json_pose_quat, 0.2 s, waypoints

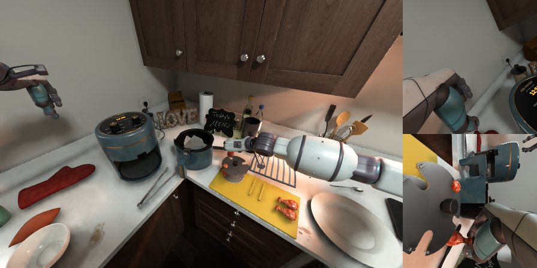R 741 -176 1020, 76 -10 -64, 13 99 0, 9, tips 22 36 154, 24 76 155, 9 55 85. L 599 549 1331, 22 13 -97, -82 -51 -25, 49, tips 22 -23 153, 30 -93 154, 6 -93 154. Base. Head 0 36. Camera 138 -1 1547, 81 0 -59, 0 -100 0
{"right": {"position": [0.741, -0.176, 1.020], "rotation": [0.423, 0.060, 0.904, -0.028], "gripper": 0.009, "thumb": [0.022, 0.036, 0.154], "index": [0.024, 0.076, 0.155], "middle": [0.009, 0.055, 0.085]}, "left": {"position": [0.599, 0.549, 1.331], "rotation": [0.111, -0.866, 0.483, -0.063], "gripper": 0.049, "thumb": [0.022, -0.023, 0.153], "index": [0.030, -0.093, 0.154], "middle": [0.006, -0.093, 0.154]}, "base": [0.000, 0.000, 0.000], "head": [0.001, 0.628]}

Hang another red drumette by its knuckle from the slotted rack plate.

{"right": {"position": [0.730, -0.164, 1.021], "rotation": [0.420, -0.015, 0.907, 0.007], "gripper": 0.000, "thumb": [0.022, 0.041, 0.152], "index": [0.024, 0.070, 0.153]}, "left": {"position": [0.599, 0.550, 1.330], "rotation": [0.111, -0.867, 0.483, -0.062], "middle": [0.006, -0.093, 0.155]}}
